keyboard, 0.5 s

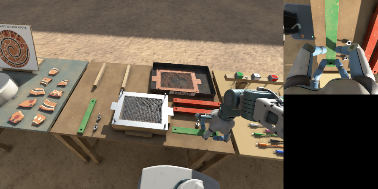R 326 627 288, 0 100 1, 78 0 63, 41, tips 0 -29 157, 32 0 157, 0 31 156, -30 0 157. Base. Head 9 50. Camera 688, 0 77 64, 100 0 0

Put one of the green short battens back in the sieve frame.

> a27 r75 w12 q14 x15
